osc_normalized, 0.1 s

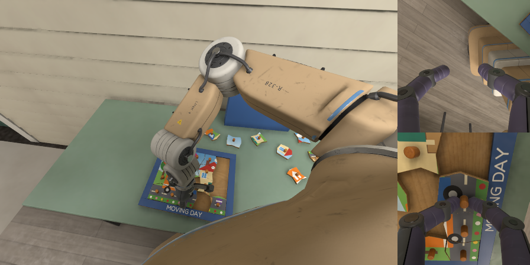R 251 -91 43, 0 0 -100, -72 69 0, 8, tips 0 -12 146, 0 12 147. L 319 289 326, 0 -1 -100, -4 -100 1, 35, tips 0 26 146, 0 -26 146. Base. Head -31 52. Camera 85 -38 628, 53 -32 -78, -52 -85 0

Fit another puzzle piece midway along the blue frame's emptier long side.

[0.001, 0.007, -0.011, -0.001, 0.002, 0.007, 1.00, 0.000, 0.000, 0.000, 0.000, 0.000, 0.000, 0.000, 0.000, 0.000, 0.000, 0.000, 0.000, 0.44, 0.000, 0.000, 0.000, 0.000, 0.000, 0.000, 0.000, 0.000, 0.000, 0.000, 0.000]
